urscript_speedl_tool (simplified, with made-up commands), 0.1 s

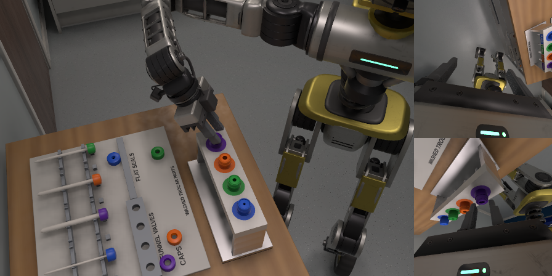R 18 744 600, 49 87 -10, 20 0 98, 28. L 414 528 417, 0 100 0, -93 0 37, 110. Base. Camera 910, 0 79 62, 100 0 0

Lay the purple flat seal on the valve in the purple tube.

right: speedl(in_tool([0.071, -0.007, -0.104, -0.11, -0.01, -0.19]), a=5)
right: rq_move(191)
left: speedl(in_tool([0.000, 0.000, 0.000, 0.00, 0.00, 0.00]), a=5)
left: rq_move(0)
set_base([0.000, 0.000, 0.00])
